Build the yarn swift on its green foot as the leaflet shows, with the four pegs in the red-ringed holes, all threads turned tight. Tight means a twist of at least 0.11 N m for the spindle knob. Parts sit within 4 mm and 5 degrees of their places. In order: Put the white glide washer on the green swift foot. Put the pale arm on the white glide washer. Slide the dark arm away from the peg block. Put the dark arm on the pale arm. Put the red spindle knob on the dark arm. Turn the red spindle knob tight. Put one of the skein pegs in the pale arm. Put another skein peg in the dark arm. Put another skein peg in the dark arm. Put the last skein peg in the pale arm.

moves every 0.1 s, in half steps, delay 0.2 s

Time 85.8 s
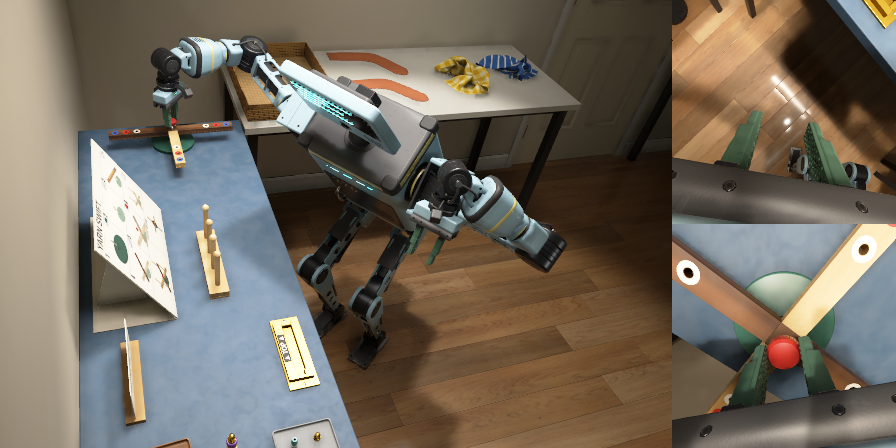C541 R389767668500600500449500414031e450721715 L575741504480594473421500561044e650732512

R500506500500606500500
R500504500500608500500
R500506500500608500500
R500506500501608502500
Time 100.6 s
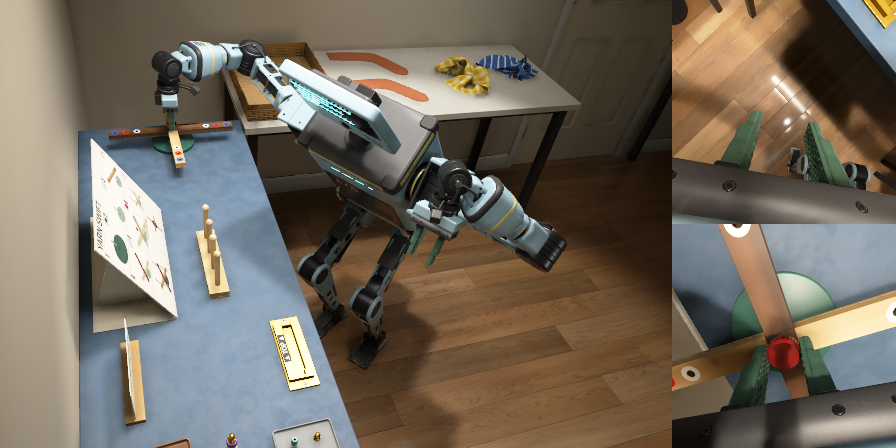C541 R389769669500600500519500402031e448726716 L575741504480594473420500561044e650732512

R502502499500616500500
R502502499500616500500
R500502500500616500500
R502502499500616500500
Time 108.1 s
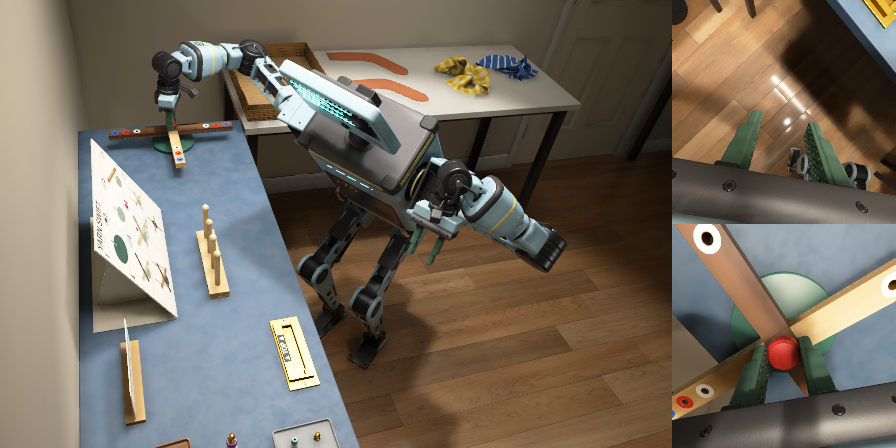C541 R390770669500600500492500400031e449725716 L575741504480594473420500561044e650732512

R500502500500616500500
R500502500500618500500
R500502500502616499500
R500502500502616499500
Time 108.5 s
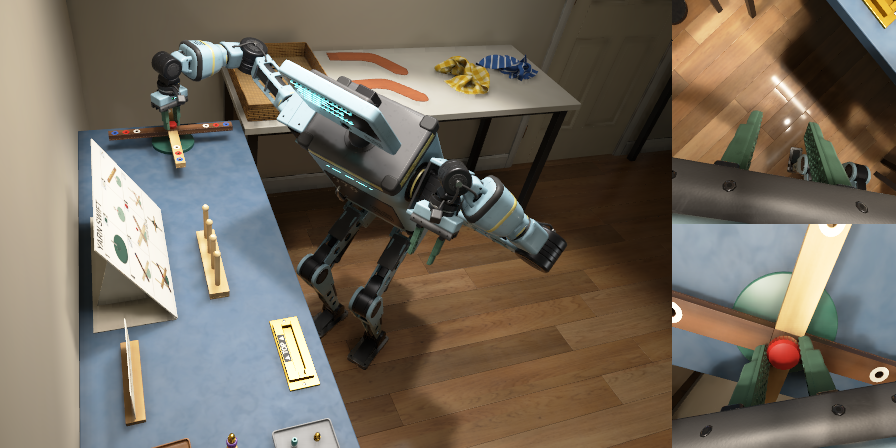C541 R389770668500600500421500439031e450722716 L575741504480594473420500561044e650732512

R500502500500616500500e503486497
R502502499500616500500
R502502499502616499500
R502502499502616499500
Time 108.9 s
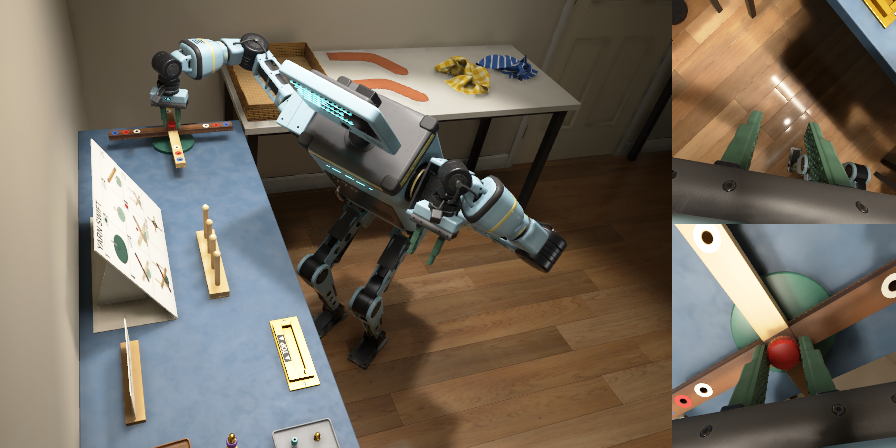C541 R389770668500600500402500522031e451718715 L575741504480594473420500561044e650732512

R502502499502618499500
R502502499500618500500
R502502499500616500500
R502502499502616499500
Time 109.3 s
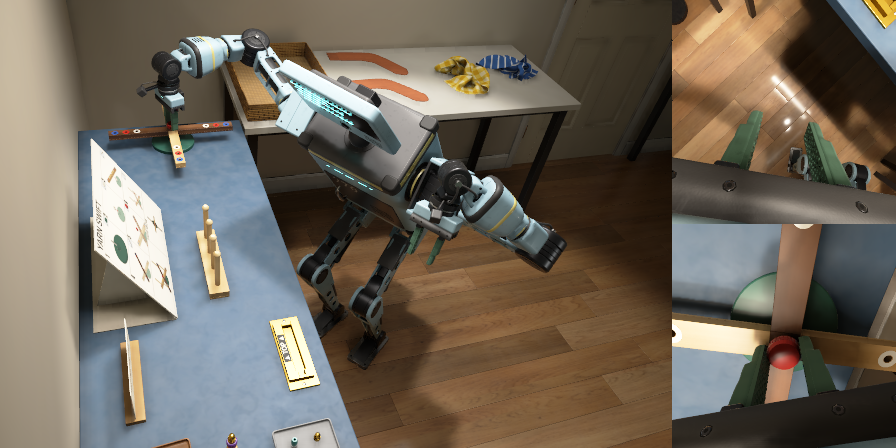C541 R389770668500600500455500589031e452713713 L575741504480594473420501561044e650732512

R502502499502616499500
R502502499502616499500
R502504499502610499500
R502504499502584499500
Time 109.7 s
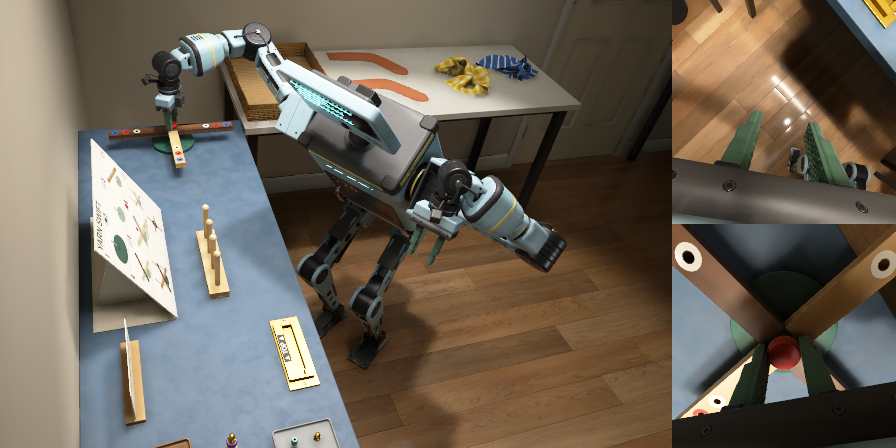C541 R389770668500600500530501595031e453708711 L575741504480594473420501561044e650732512

R502504499502556499500
R502504499501542497500
R502504499501540497500
R502504499500538500500
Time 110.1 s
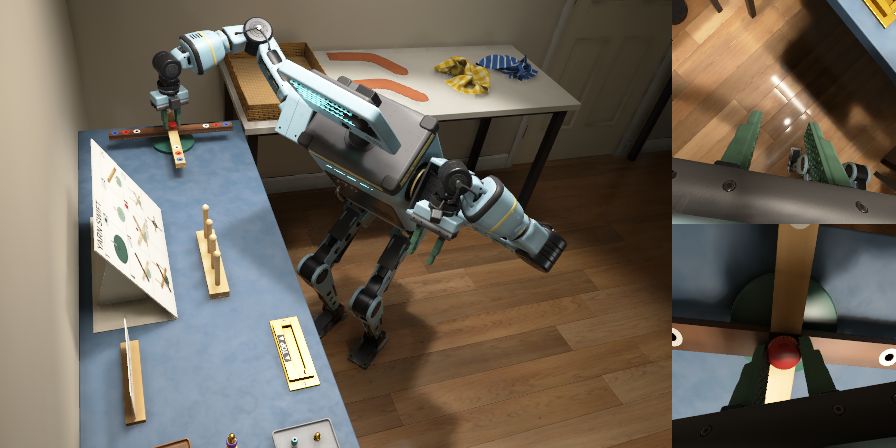C541 R389770668499600500583501555031e454702707 L575741504480594473420500561044e650732512

R502504499500538500500
R502504499501540497500
R502504499499538498500
R500500500500490500500
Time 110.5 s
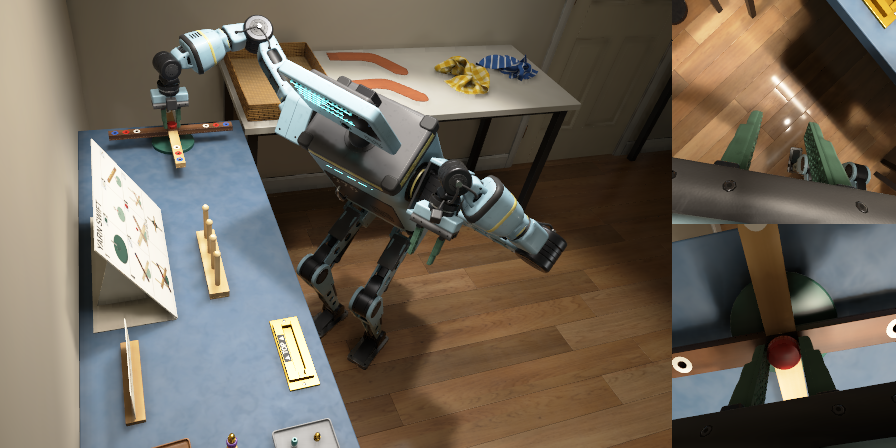C541 R389770668499600500596501529031e455699705 L575741504480594473420500561044e650732512

hold
hold
hold
hold
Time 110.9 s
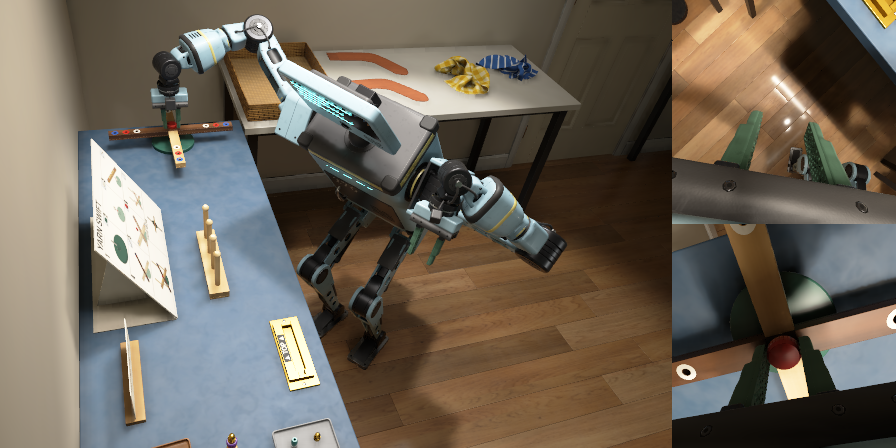C541 R389770668500600500596500528031e455699705 L575741504480594473420500561044e650732512

R500500500500514500500
R500500500500528500500
R500500500500524500500
hold
hold
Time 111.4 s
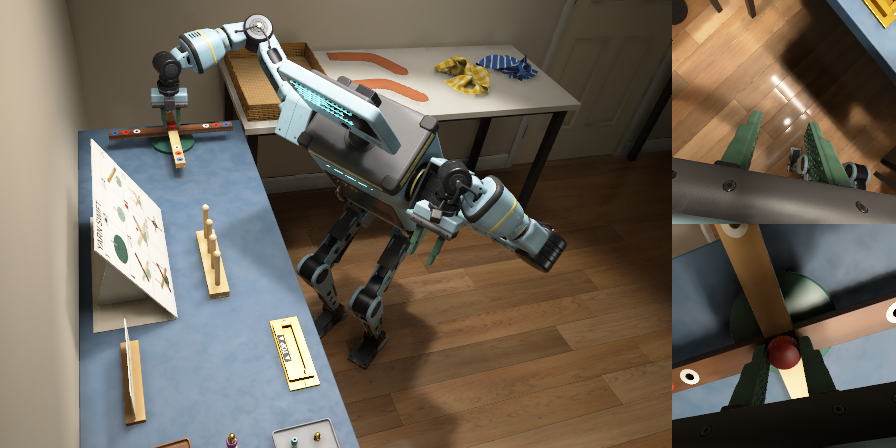C541 R389770668500600500599500517031e455698705 L575741504480594473420500561044e650732512

R500500500500500500510
R500500500500500500509
hold
hold
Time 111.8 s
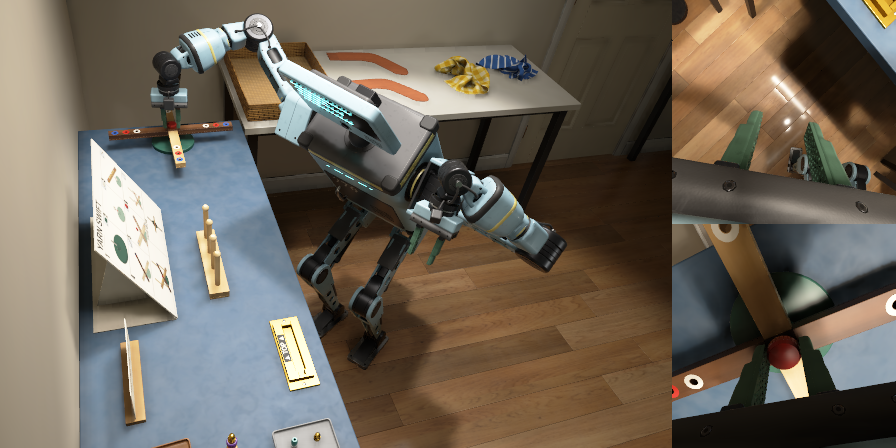C541 R389770668500600500599500515040e455698705 L575741504480594473420500561044e650732512

R500498500
R500486500
R499470498
R504448492500494500500
R510434481503482501500
